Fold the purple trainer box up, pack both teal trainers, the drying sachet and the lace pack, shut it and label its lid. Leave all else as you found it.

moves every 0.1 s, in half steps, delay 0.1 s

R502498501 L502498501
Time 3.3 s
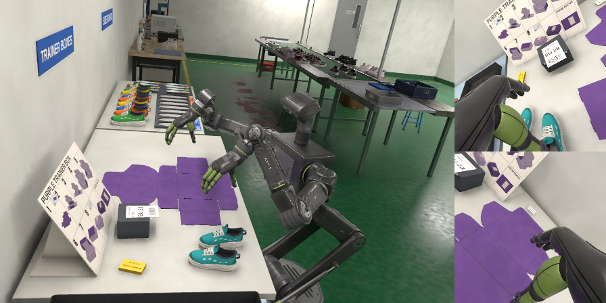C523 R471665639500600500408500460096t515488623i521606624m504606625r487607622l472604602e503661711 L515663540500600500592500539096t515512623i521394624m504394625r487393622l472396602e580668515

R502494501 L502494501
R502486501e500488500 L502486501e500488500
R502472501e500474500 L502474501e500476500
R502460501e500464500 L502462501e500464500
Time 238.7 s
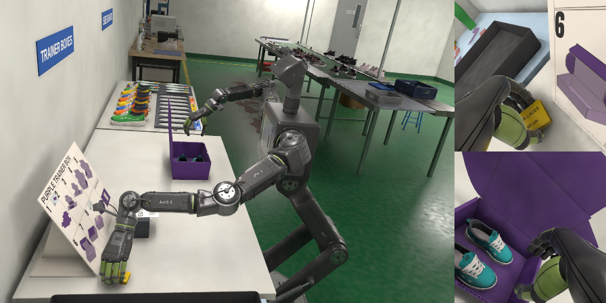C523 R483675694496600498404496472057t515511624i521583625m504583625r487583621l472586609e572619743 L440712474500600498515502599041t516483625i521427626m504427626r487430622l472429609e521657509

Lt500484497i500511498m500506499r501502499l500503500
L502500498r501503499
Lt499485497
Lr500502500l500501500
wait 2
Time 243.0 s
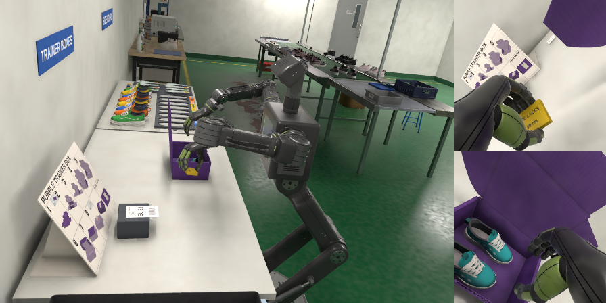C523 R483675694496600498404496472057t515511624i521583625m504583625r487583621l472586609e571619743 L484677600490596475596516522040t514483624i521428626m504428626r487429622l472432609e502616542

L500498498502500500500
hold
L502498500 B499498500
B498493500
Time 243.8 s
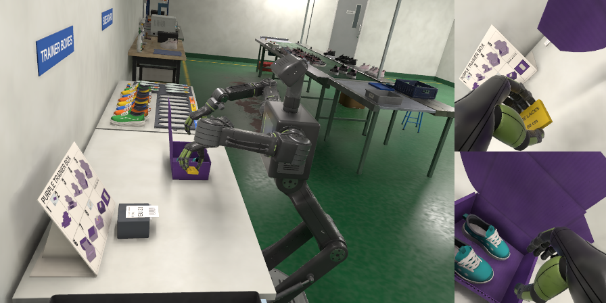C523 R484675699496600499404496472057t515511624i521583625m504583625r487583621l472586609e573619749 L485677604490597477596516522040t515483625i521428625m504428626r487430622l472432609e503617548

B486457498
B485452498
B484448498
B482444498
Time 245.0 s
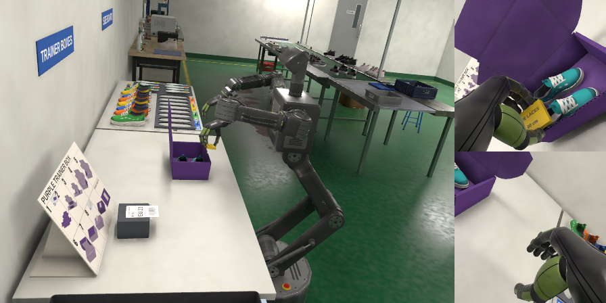C523 R501675768496600498404496474057t515511624i521583625m504583625r487583621l472586609e592619818 L501677673489597477597516520040t515483625i521428625m504428626r487430622l472432609e518617618

B489467499
B492474499
B494481499
B496488499
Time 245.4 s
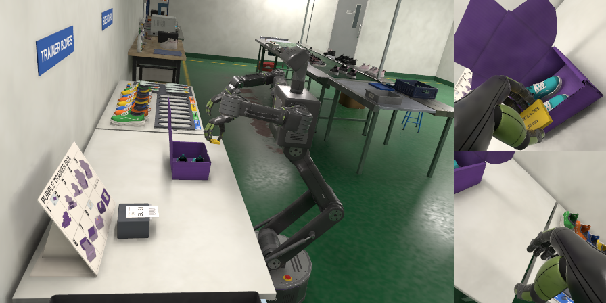C523 R506675786496600498403496474057t515511624i521583625m504583625r487583621l472586609e596619833 L505677692489597477597516520040t515483625i521428625m504428626r487430622l472432609e521617633

hold
hold
hold
hold
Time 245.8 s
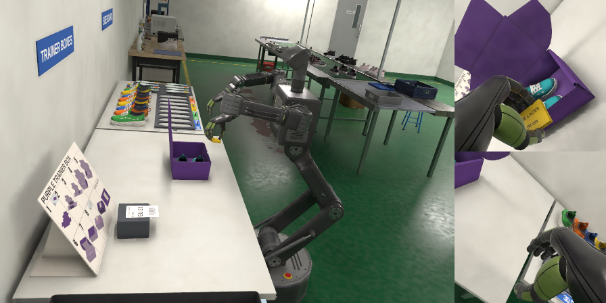C523 R507675790496600498403496474057t515511624i521583625m504583625r487583621l472586609e597619836 L506677695489597477597516520040t515483625i521428625m504428626r487430622l472432609e522617636

hold
hold
hold
hold
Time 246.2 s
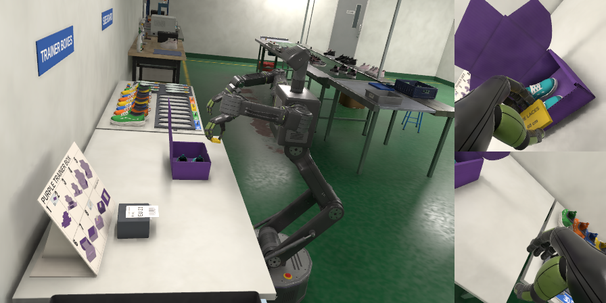C523 R507675789496600499403496474057t515511624i521583625m504583625r487583621l472586609e597619836 L506677695489597477597516520040t515483625i521428625m504428626r487430622l472432609e522617637

hold
R502498498 L456506499e502488500
L412514501500502502500e502490500
L394516502
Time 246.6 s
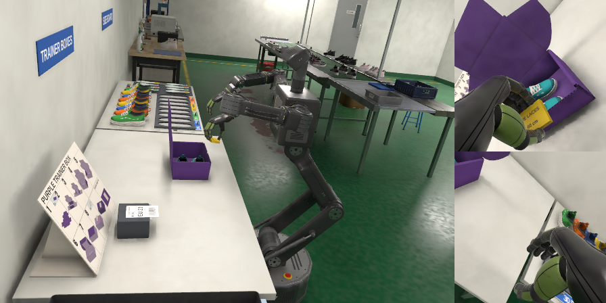C523 R507675789496600499403496474057t515511624i521583625m504583625r487583621l472586609e597619836 L502678695489597477597516520040t515483625i521428625m504428626r487430622l472432609e522616637

L392516501500504502500
L392516499
L398518500e495520520
L422534499502502504500e495524522
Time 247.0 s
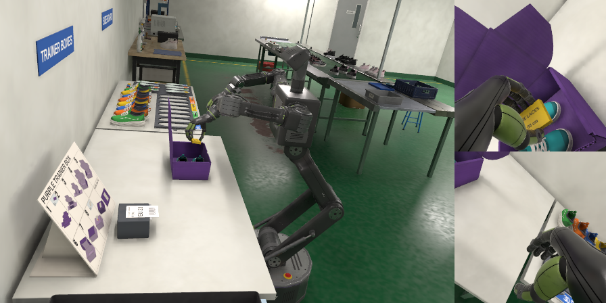C523 R507675789496600499403496474057t515511624i521583625m504583625r487583621l472586609e597619836 L479682695488596476597516518040t515483625i521428625m504428626r487430622l472432609e522618637

L450554501e495534520
L478566499
L496568500
L502558498
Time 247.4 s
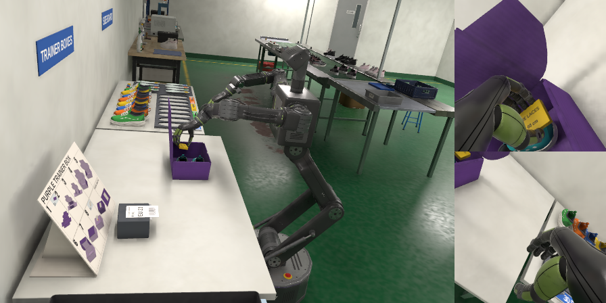C523 R507675789496600499403496474057t515511624i521583625m504583625r487583621l472586609e597619836 L466692696487596477597517517040t515483625i521428625m504428626r487430622l472432609e521625641

L502540498
L502520498500500500500
hold
hold
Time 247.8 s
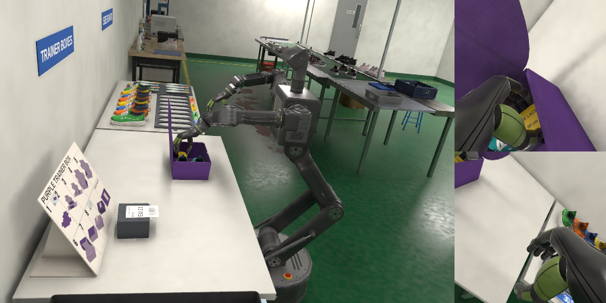C523 R507675789496600499403496474057t515511624i521583625m504583625r487583621l472586609e597619836 L466702696487596477597517517040t515483625i521428625m504428626r487430622l472432609e521631642

hold
L502502498
L502508498
L502510498
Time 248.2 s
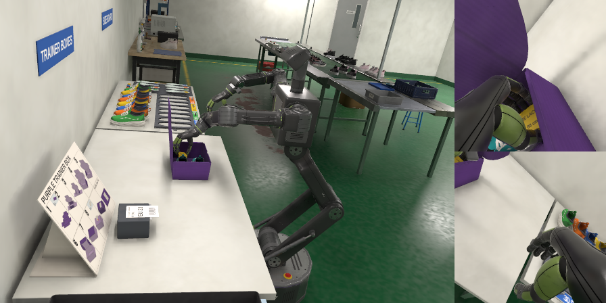C523 R507675789496600499403496474057t515511624i521583625m504583625r487583621l472586609e597619836 L466702696487596477597517517040t515483625i521428625m504428626r487430622l472432609e521632642

L502510498
L502510498
L502508498
L502510498
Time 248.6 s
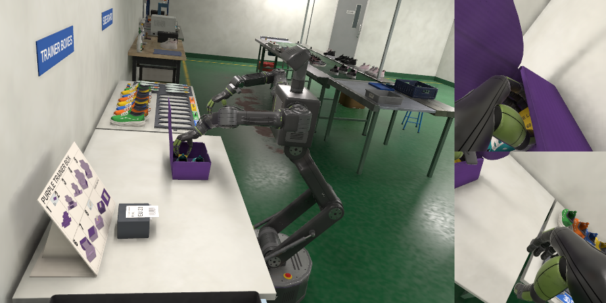C523 R507675789496600499403496474057t515511624i521583625m504583625r487583621l472586609e597619836 L466705696487596476597517517040t515483625i521428626m504428625r487430622l472432609e521633643

L504510496e500502506
L502494496e500498500
hold
hold
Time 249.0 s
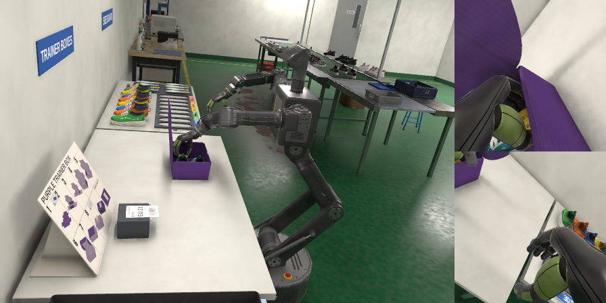C523 R507675789496600498403496474057t515511624i521583625m504583625r487583621l472586609e597619836 L466705696487596476597517517040t515483625i521428625m503429625r487429622l473432609e521633643

L502498498
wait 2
L502498496t501492499i500504499m501502499r500501500
Lt501500500i500501500m500501500r500501500
Lt500502500i500498500m500498500r500498500l500498500
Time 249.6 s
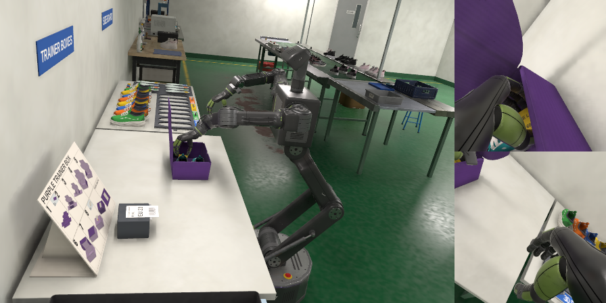C523 R507675789496600498403496474057t515511624i521583625m504583625r487583621l472586609e597619836 L466705696487596477597517517040t515483625i521428625m504428625r487429622l473432609e521634643

Lt499504500i500496500m500496500r500495500l500495500
Li500496500m500495500r500495500l500495500
Li500497500m500495500r500495500l500494500
Lt500499500m500497500r500496500l500492500
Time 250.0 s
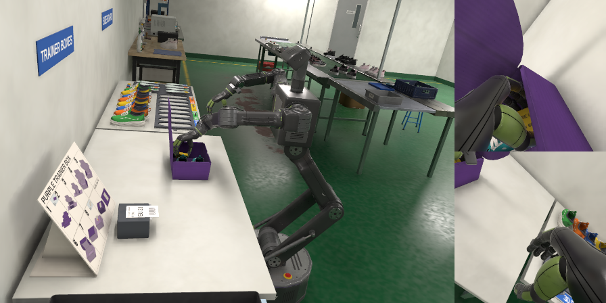C523 R507675789496600499403496474057t515511624i521583625m504583625r487583621l472586609e597619836 L466705696487596477597517517048t515487625i522424626m504424625r487425622l473428609e521634643

Lt500497500m500499500
hold
hold
hold
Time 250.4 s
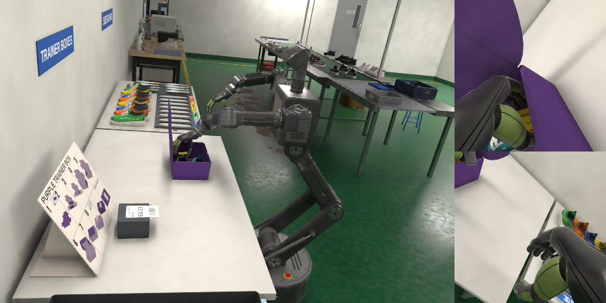C523 R507675789496600499403496474057t515511624i521583625m504583625r487583621l472586609e597619836 L466705696487596477597517517048t515485625i522422626m504422625r487421622l473420609e521634643

hold
L502472498
L502446498
L502424498
L502414494t500501500i499499500m500499500r500499500l500498500e501452490
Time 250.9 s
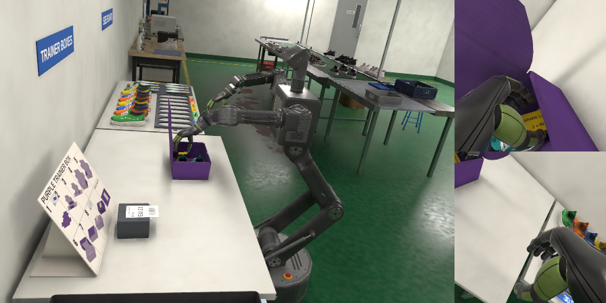C523 R507675789496600498403496474057t515511624i521583625m504583625r487583621l472586609e597619836 L466698696487596477597517517048t515485625i522422626m504422625r487421622l473420609e521631642

L510420475500498500500e506448470
L517438449502494500500t500503500i500497500m500497500r500497500l500497500e511456449
L527468421504490498500
L532488406506488498500t500504500i500496500m500496500r501496500l500497500
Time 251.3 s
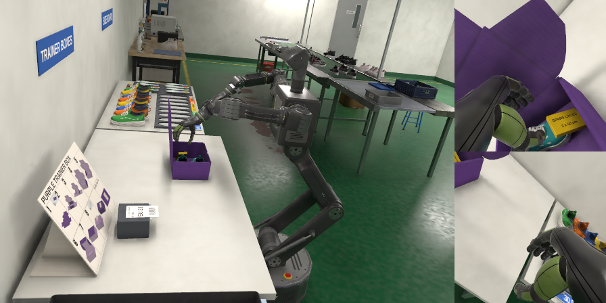C523 R507675790496600498403496474057t515511624i521583625m504583625r487583621l472586609e597619836 L468682688487597477596517520052t515487625i521420626m504420625r487419622l473417609e522621634

L532500400506486498500
L532500400504486498500t500504500i500496500m500496500r500496500l500497500e533494416
L534500402504486498500l500497500e539490418
L536500402504486498500t500504500i500496500m500496500r500496500l500499500e545498417
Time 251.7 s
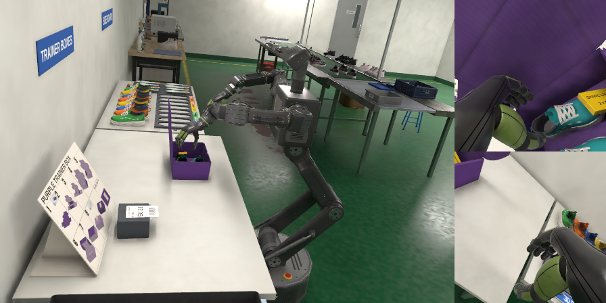C523 R507675789496600498403496474057t515511624i521583625m504583625r487583621l472586609e597619836 L475682667490598480594515530060t515491625i521416626m504415625r488415622l473413609e528619615

L534502400504486498500l500498500e551498419
L534502400504488498500t500504500i500496500m500496500r500496500l500497499
L534500400504488498500l500497499
L534500402506486498500t500504500i500496500m500497500r500497500l500496499
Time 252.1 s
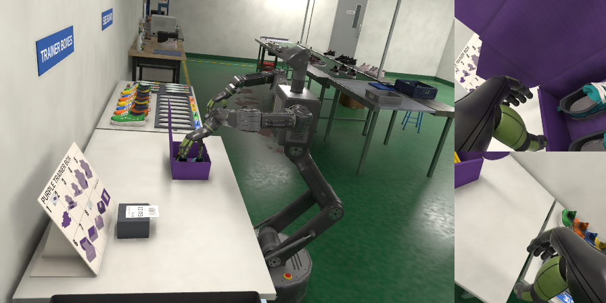C523 R507675789496600498403496474057t515511624i521583625m504583625r487583621l472586609e597619836 L482683645493598483591513539068t515495625i521412626m504411625r488411622l473410609e539619598

L534500402506486500500r500498500e572506436
L534500402504488500500t500504500i500496500m500496500r500496500l500497499e576502442
L534500400504488498500
L534500400506486498500t500504500i500496500m500496500r500496500l499496498
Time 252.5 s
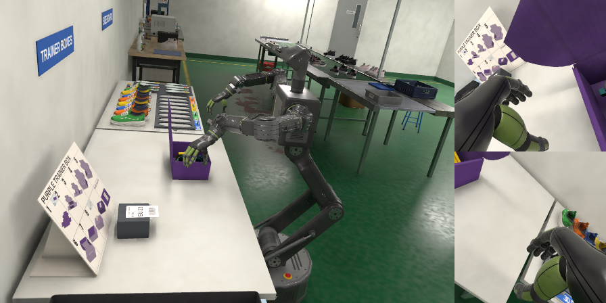C523 R507675789496600498403496474057t515511624i521583625m504583625r487583621l472586609e597619836 L489684624495599487587511549077t515499625i521407626m504407626r487407622l473406608e555620583

L532500400506486500500
L532500402504486500500t500504500i500497500m500496500r500496500l500496498
L534500402504486498500
L534500402504488498500t500503500i500497500m501496500r500496500l499494497
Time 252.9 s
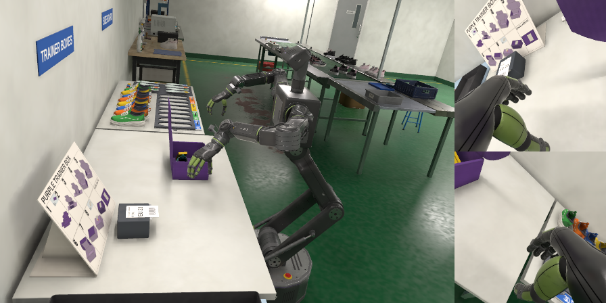C523 R507675789496600499403496474057t515511624i521583625m504583625r487583621l472586609e597619836 L496684603497599490581508558086t515504625i521403626m503403626r487402622l473405607e574624573

L532500402504488498500
L532500402506486500500t500503500i500496500m500496500r500497500l499495497
L532500402506486500500
L532502402504486498500t500504499i500497499m500496500r500496500l499494497
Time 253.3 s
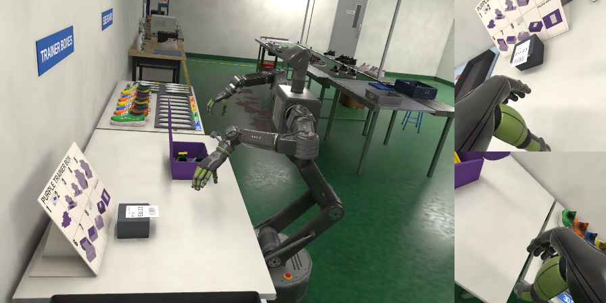C523 R507675789496600499403496474057t515511624i521583625m504583625r487583621l472586609e597619836 L503684581498600495575505566093t515507625i521398625m504399626r487399622l473403606e591627569

L532502402504488498500
L532500402504488500500t500504499i500497499m500496500r500496500l499494497
L532500404504486500500
L530500410504486500500e528510504
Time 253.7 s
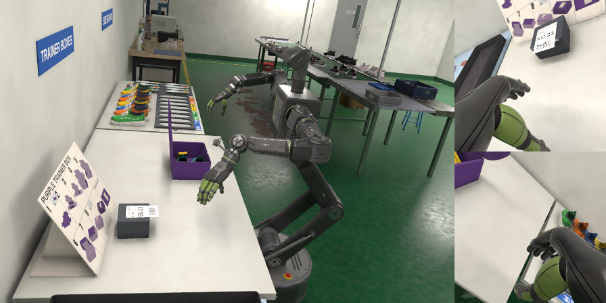C523 R507675789496600499403496474057t515511624i521583625m504583625r487583621l472586609e597619836 L509685562499600498570502572096t515511623i521396625m504395626r487394622l472398603e603629568

L517500445e516508503
L507498480500498500500e506504502
Le500502502
hold
